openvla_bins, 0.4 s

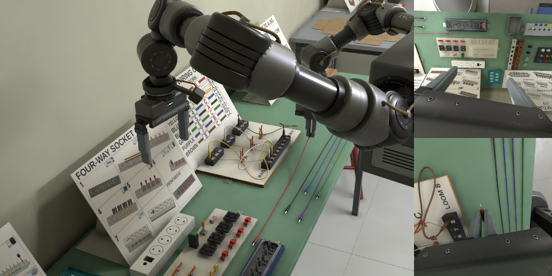R 375 -18 1902, 5 87 49, 90 17 -40, 8. L -89 17 1139, 5 87 49, -62 41 -67, 110. Base. Camera 998, -5 -87 -49

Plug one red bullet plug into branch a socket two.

161 107 192 129 131 129 0 128 128 128 128 128 128 255 128 128 128
